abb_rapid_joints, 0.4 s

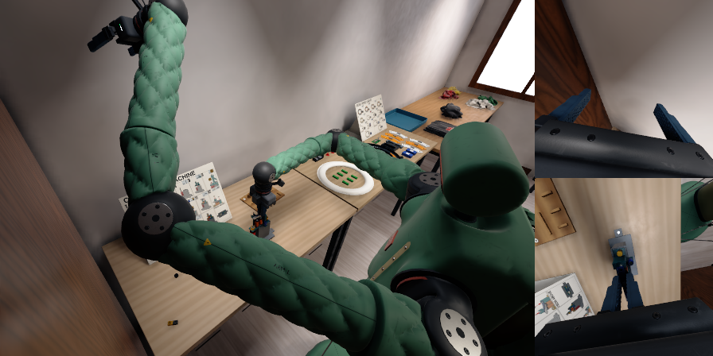R joints 78 46 -82 123 -98 94 6, 633 -135 175, 0 0 -100, -94 34 0, 11. L joints 109 18 -67 71 42 -90 37, 1008 76 788, 87 18 -47, 7 -97 -24, 110. Torso joints 748. Base. Camera 297 570 950, 33 -73 -60, -89 -46 6
T_ROB_R: MoveAbsJ [77.8,46.1,-81.5,123.0,-97.9,94.3,5.9], vmax, fine, tool0;
T_ROB_R: g_MoveTo 10.8;
T_ROB_L: MoveAbsJ [108.6,18.3,-66.7,70.9,42.2,-89.7,37.1], vmax, fine, tool0;
T_ROB_L: g_MoveTo 110.0;
Set_torso [748.0];
Set_base [0.0,0.0,0.0];

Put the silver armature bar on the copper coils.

T_ROB_R: MoveAbsJ [77.7,46.2,-81.6,123.0,-98.1,94.2,5.8], vmax, fine, tool0;
T_ROB_R: g_MoveTo 6.6;
